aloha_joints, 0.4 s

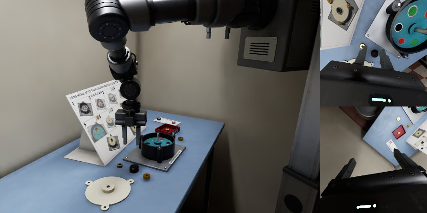R joints 147 -4 -133 104 -30 45 -159, 456 -21 488, 0 0 -100, 0 100 0, 110. L joints 69 80 -112 112 -51 -19 -95, 295 511 93, 0 0 -100, -53 -85 0, 38. Torso joints 925. Base. Camera -455 808 479, 84 -47 -29, -48 -88 2
[1.207, 1.391, -1.960, 1.961, -0.888, -0.325, -1.659, 0.34, 2.559, -0.077, -2.325, 1.819, -0.525, 0.780, -2.778, 1.00, 0.925, 0.000, 0.000, 0.000]

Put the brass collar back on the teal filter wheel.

[1.147, 1.386, -2.037, 1.755, -0.706, -0.225, -1.839, 0.34, 2.558, -0.077, -2.326, 1.820, -0.525, 0.778, -2.778, 1.00, 0.926, 0.000, 0.000, 0.000]
